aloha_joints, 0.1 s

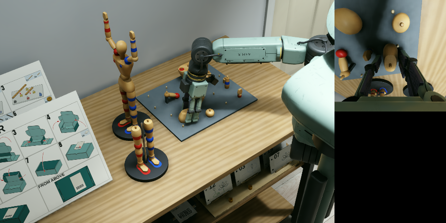R joints 57 92 -91 108 -83 77 152, 719 25 36, 5 20 -98, -98 20 0, 46. Torso joints 604. Base. Camera -206 700 1058, 63 -40 -66, -57 -82 -5
[0.993, 1.613, -1.592, 1.880, -1.442, 1.349, 2.648, 0.38, 0.604, 0.000, 0.000, 0.000]

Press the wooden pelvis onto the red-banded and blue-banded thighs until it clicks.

[0.993, 1.613, -1.592, 1.880, -1.443, 1.348, 2.649, 0.38, 0.604, 0.000, 0.000, 0.000]
